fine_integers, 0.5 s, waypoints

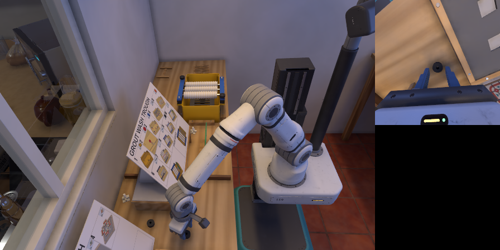R 366 -426 42, 0 1 -100, 91 -42 -1, 40. Base. Camera 802 -318 964, -73 -10 -67, -7 99 -8
36597,-42617,4225,-26429,-16820,-17,3987,0,0,0

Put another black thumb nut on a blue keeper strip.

36664,-42653,1557,-26860,-16122,-19,3987,-2,4,-5
